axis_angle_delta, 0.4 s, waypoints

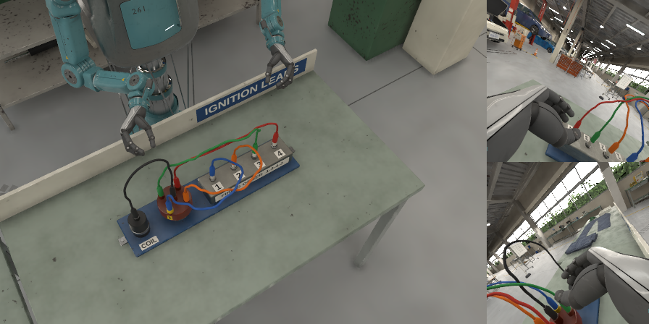R 528 -242 239, 96 9 -26, 9 -100 -1, 24, tips 15 27 124, 21 67 126, 4 66 126. L 511 241 233, 45 -82 -34, -87 -49 4, 24, tips 15 -27 124, 21 -66 125, 4 -66 125. Base. Camera 1339 -439 1390, -45 30 -84, 54 84 2

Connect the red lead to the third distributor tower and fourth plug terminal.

done
